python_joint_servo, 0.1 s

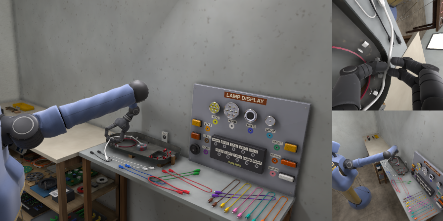R joints -44 113 25 86 -68 58 15, 644 -607 65, -12 64 -76, 7 77 63, 2, tips 0 -12 158, 15 16 160, -15 10 161. Torso joints 594. Base. Camera -1272 -596 832, 94 -19 -28, -19 -98 4
arm.servo_j([-0.769, 1.972, 0.429, 1.495, -1.178, 1.010, 0.260])
arm.gripper.move(0.002)
arm.move_thumb(0.000, -0.012, 0.158)
arm.move_index(0.015, 0.016, 0.160)
arm.move_middle(-0.015, 0.010, 0.161)
torso.move(0.594)
base.move(0.000, 0.000, 0.000)

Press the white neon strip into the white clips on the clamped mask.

arm.servo_j([-0.806, 2.036, 0.369, 1.436, -1.189, 1.132, 0.105])
arm.gripper.move(0.000)
arm.move_thumb(0.000, -0.007, 0.156)
arm.move_index(0.015, 0.014, 0.158)
arm.move_middle(-0.015, 0.005, 0.158)
